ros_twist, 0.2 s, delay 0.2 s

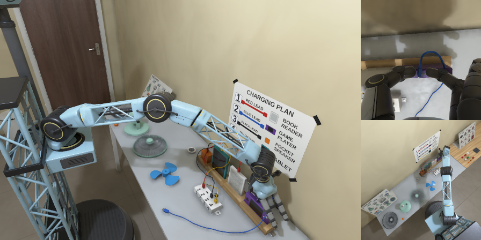R 843 -559 106, 26 4 -96, -3 -100 -5, 21, tips 0 -23 158, 30 123 159, 0 21 160, -30 125 157. Base. Camera 206 -1011 940, 36 78 -52, 91 -41 2

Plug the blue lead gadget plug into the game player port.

twist: {linear: {x: 0.000, y: 0.000, z: 0.000}, angular: {x: 0.00, y: 0.00, z: 0.00}}
gripper: {position: 0.021}
thumb: {thumb_x: 0.000, thumb_y: 0.000, thumb_z: 0.000}
index: {index_x: 0.000, index_y: 0.000, index_z: 0.000}
middle: {middle_x: 0.000, middle_y: 0.000, middle_z: 0.000}
ring: {ring_x: 0.000, ring_y: 0.000, ring_z: 0.000}
cmd_vel: {linear: {x: 0.000, y: 0.000}, angular: {z: 0.00}}
